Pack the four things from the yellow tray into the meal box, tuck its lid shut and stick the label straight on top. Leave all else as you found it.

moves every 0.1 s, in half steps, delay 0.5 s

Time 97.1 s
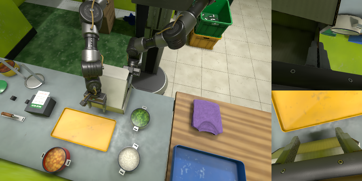C563 R452694314492595470403500525080e456600390 L492683347478541411597501477002e551611381

L501500499
hold
hold
L500496506
L504492516e517516495
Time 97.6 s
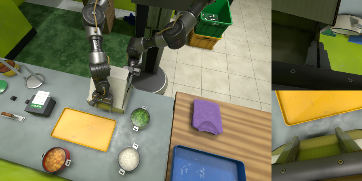C563 R457698317492595470403499525080e454601391 L492683347478541411597501477018e551611381

L512488530500502497500e536534491
L525482543500506497500e561550486
L536478540506512503500e583538468
L553484521519522517500e585464430
L559492504528526526497e560388406
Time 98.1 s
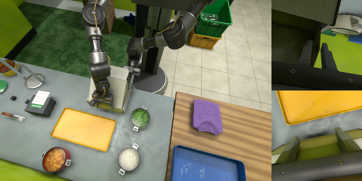C563 R457697317492595470403500525080e454601391 L492682348478540411597501477020e552612381

L551494495526522522500e527364424
L531492501522516515500e504384455
L517490503517512512500e489404474
L513488505515512510500
L516490502515512510500e483412494
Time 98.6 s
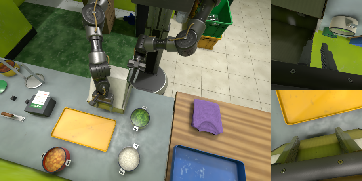C563 R457697317492595470403499525080e454601391 L500679355467545417594509467020e566617374

R500500500 L517488503514512509492e520442483
L511482506515512510500e576484466
L503468506517512514500e596504464
L496460507519514517500e581496472
L491456511518516519500e558480483
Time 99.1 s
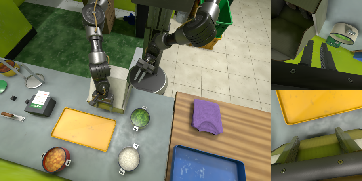C563 R457697317492595470403499525080e454601391 L507677355450552430587527458017e567589363

L484454515519518517492e557480484
L476440521526524525500e585492482
L463424522535528530500e606498484
L437426513528524526500e569508492
L411440500514514514500e514520500
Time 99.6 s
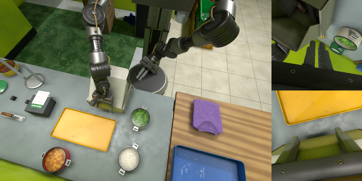C563 R457697317492595470403499525080e454601391 L508669357437555445577544454008e583582356

L393462492e473536507
L396474487
L422486488503500500500
L453490492
L482496495
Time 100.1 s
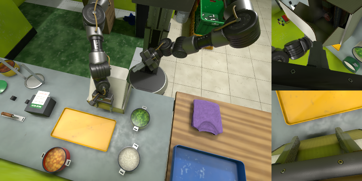C563 R458697317492595470403499525080e454601391 L496654360419550469559566453000e598582353

hold
hold
hold
L491504503
L481510507
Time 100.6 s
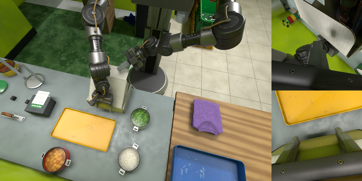C563 R457697317492595470403499525080e454601391 L479650358419550470558567454000e589584355

L466518513
L457526516
L461534518
L474542516
L487542510e479530512
